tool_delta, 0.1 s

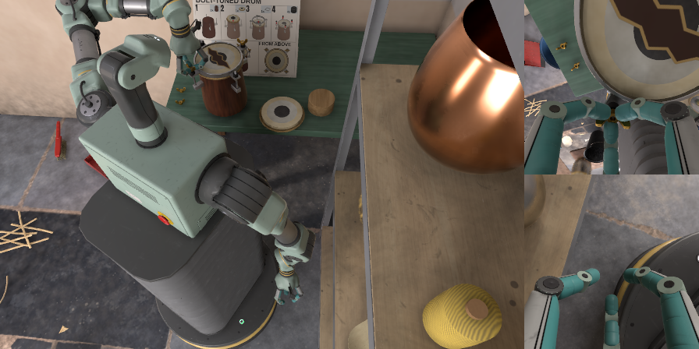R 36 1506 352, 2 91 -42, -94 15 30, 36, tips 0 -26 146, 22 13 147, -22 13 147. L -279 849 957, 0 100 0, 100 0 9, 10, tips 0 14 131, 11 -4 132, -12 -8 132. Base. Camera 1839, -4 85 53, 100 4 0

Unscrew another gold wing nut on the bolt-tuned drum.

R500500500500500500501t500500501i501500500m500500500 L500499499500500430490t500496497i491502493m510508492 B500500500
